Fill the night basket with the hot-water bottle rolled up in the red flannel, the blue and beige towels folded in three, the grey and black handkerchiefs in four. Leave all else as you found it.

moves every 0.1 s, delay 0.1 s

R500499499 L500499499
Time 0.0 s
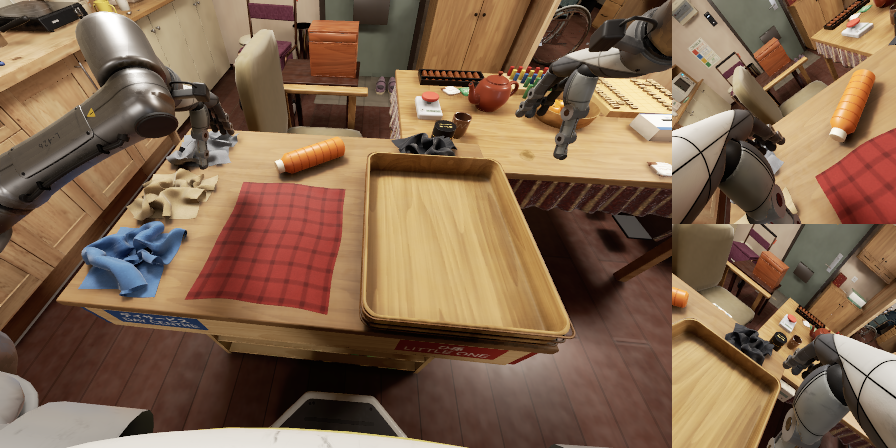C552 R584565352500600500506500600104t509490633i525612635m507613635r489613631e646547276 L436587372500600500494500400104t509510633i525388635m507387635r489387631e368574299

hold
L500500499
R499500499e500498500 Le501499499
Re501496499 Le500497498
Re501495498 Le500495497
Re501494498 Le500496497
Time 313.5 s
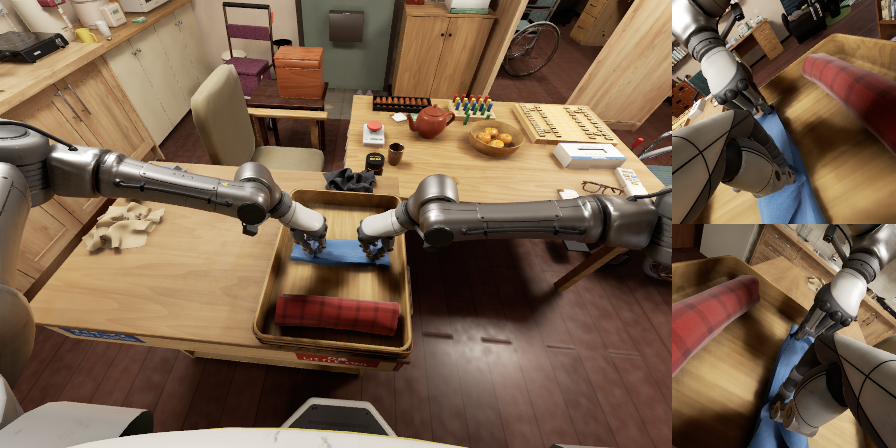C552 R522651344501600500401501513000t516538634i519551634m507549568r489547560e621573304 L483651347499600500400499506000t519449633i517436634m507451568r489453560e387560319

R501506503t505538481 L500506502t504467481
R501504503t505538481 L500504503t504467481
R501502502t505538481 L500502503t504467481
R501501501t505538481 L500501501t504467481
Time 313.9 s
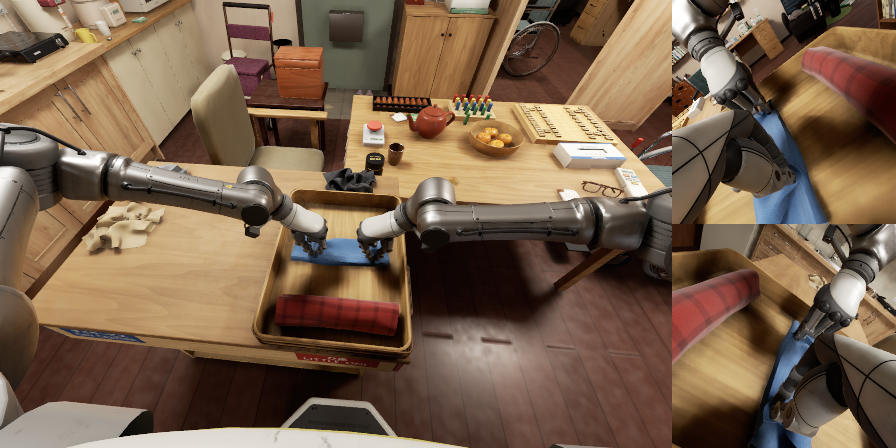C552 R522653345500600500401500513000t516538634i519551634m507549568r489547560e620574305 L483653348500600500400500506000t519449633i517436634m507451568r489453560e388562320

Rt505538481 Lt504467481
Rt505538481 Lt504467481
Rt505538481 Lt504467481
Rt505538481 Lt504467481
Rt505538481 Lt504467481
Rt505538482 Lt504467481
Rt504532486i506472483m500499502r500499501 Lt504467481
Rt501513495i501494496m500499506r500498505 Lt504467481
Rt499495500i498519502m500499511r500497510 Lt504467481
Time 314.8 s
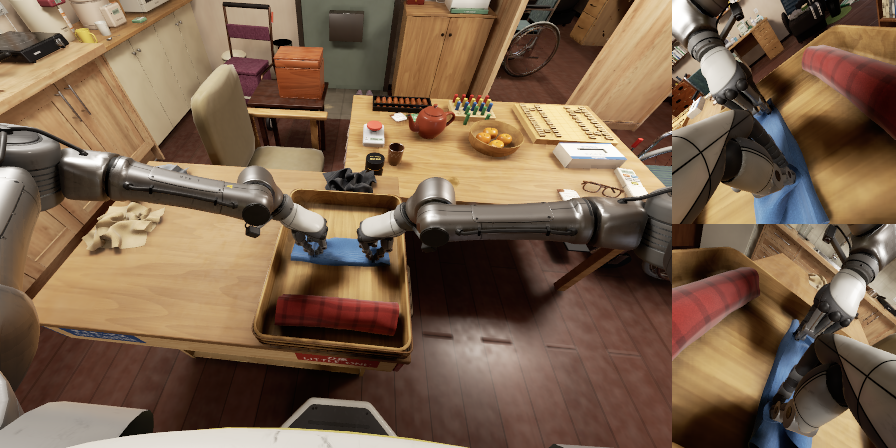C552 R522653345501600500401501513000t516538634i519552634m507548569r489546561e620574305 L483653349500600500400500506000t519450633i517436634m507451568r489453560e388562320

Rt498490500i497522501m500499510 Lt504467481
Rt498487501i498522500r500499506 Lt504467481
Rt499493501i499509500m500500502r500500502 Lt504467481
Ri500501500 Lt504467481
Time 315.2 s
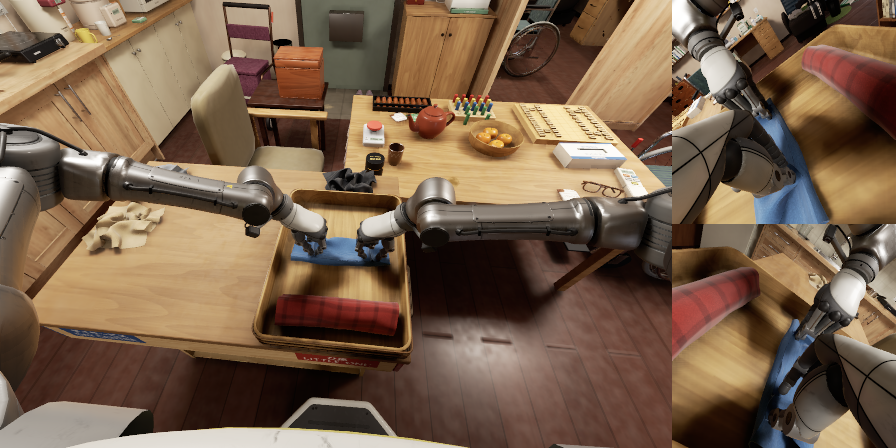C552 R522653345501600500401501513017t515528634i516575635m507547580r489543571e620574305 L483653349499600500400499506000t519450633i517436634m507451568r489453560e388562320

Lt504467481
Lt504467481
Lt504467481
L500499499t504467481
Lt504467481
L500497499500500501500t504467481e504497503
R499499499 L501495498501501503500t504467481e506492505
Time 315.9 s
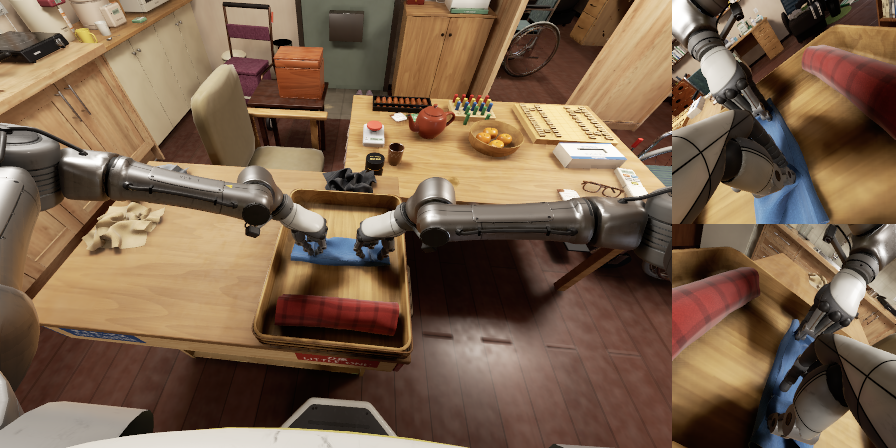C552 R522653345501600500401501513017t515527635i517574635m507547580r489543571e620573305 L483653349499600500400499506000t519450633i517436634m507451568r489453560e388561320

R499498499500500501500 L501493497501501505500t504467481
R500497499 L501492497501501507500t504467481
R501496499 L502492497501501510500t504467481
R500494499 L502492498501502512500t504467481
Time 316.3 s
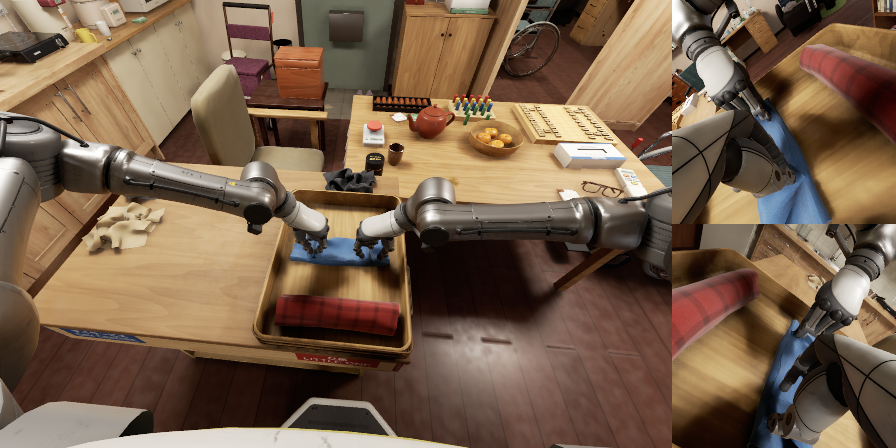C552 R522653345500600500401500513017t515527635i517574635m507547580r489543571e620573305 L483650348491600501401491508000t519450633i517436634m507451568r489453560e391557323

R500493499 L502493499501502512500t504467481
R500491499 L501494499501501512500t504467481
R500490499 L501495498501501513500t504467481
R500489499 L501496498502502513500t504467481
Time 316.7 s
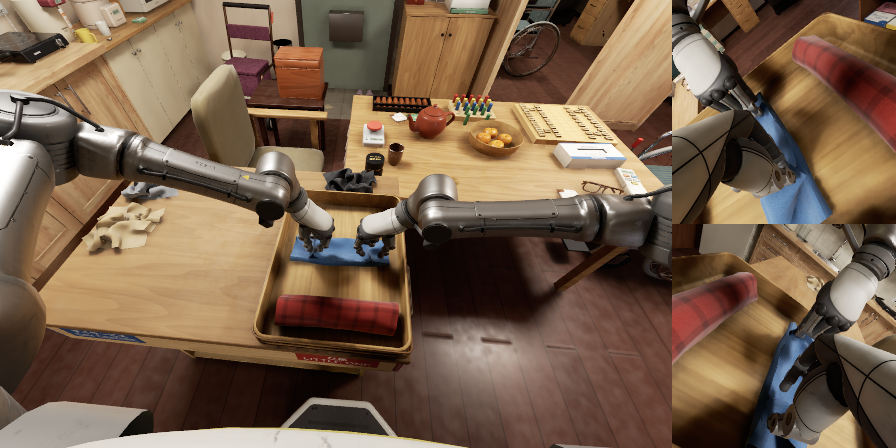C552 R522650345500600500401500513017t515527635i517574635m507547580r489543571e621571305 L482648348473596503404473509000t519449633i517436634m507451568r489453560e399552327

R501488499 L502497499502502512500t504467481
R502486499 L502497499502502512500t504467481
R502485500 L501497499502501512500t504467481
R502485500 L501498498501501511500t504467481
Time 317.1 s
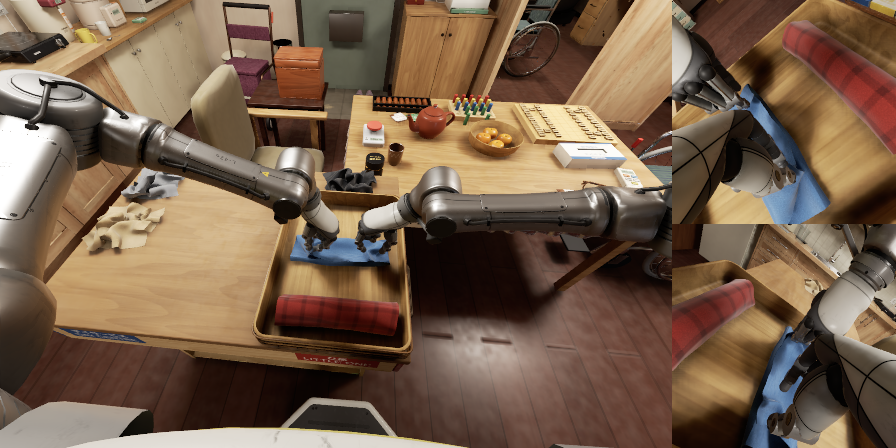C552 R523644346500600500401500513017t515527635i517574635m507547580r489543571e622568305 L482647348455589506411455511000t519449633i517436634m507451568r489453560e408549331

R502486500 L501499498501501509500t504467481
R502487500 L500499498501501508500t504467481
R502488500 L500499499502501507500t504467481
R502489500 L500499499501501506500t504467481
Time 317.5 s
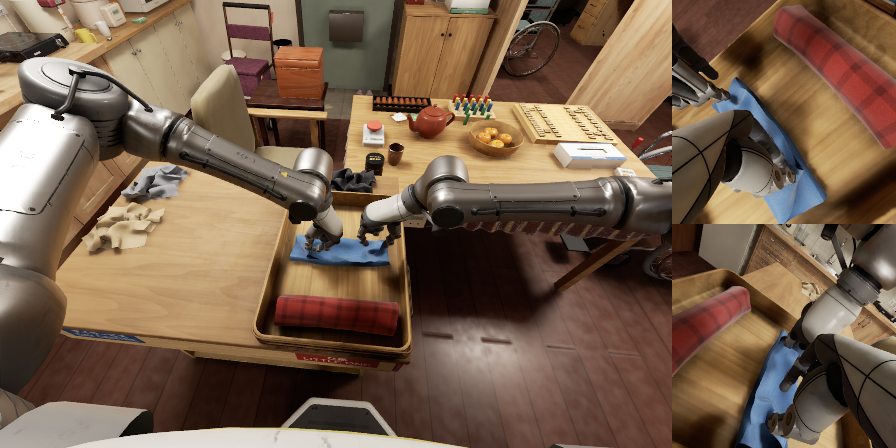C552 R524639346500600500401500513017t515527635i517574635m507547580r489543571e623564304 L482646348444582508418443511000t519449633i517436634m507451568r489453560e415548334

R501491500 L500500499501501504500t504467481
R500494499 L500500499500500503500t504467481
R499497499 L500499499500500502500t504467481
Lt504467481
